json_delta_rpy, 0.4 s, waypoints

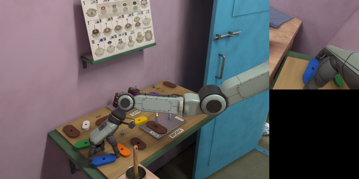R 491 669 32, -10 3 -99, 22 97 1, 69, tips 19 -4 149, 19 115 151, 8 52 80, -14 49 72. Base. Camera -264 983 777, 75 -47 -46, -54 -84 -2

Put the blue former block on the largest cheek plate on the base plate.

{"arm": {"position": {"x": 0.5, "y": -0.4, "z": 43.8}, "rotation": {"roll": 0.2, "pitch": -0.1, "yaw": 0.0}, "grip": 0.47, "thumb": {"thumb_x": 1.3, "thumb_y": 24.1, "thumb_z": 2.3}, "index": {"index_x": 1.2, "index_y": -21.8, "index_z": 2.2}, "middle": {"middle_x": 0.0, "middle_y": 1.0, "middle_z": -3.7}, "ring": {"ring_x": 0.0, "ring_y": 1.4, "ring_z": -4.4}}}
